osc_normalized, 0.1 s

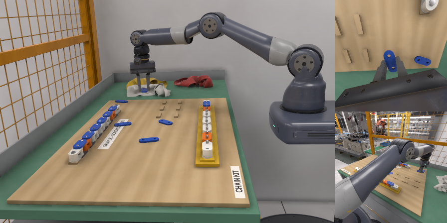R 697 -226 84, 0 0 -100, 97 25 0, 27. Base. Camera 398 1256 422, 13 -95 -29, -99 -12 -5

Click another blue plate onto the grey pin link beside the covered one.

[-0.093, 0.079, 0.023, 0.001, 0.002, -0.014, 1.00, 0.000, 0.000, 0.000]
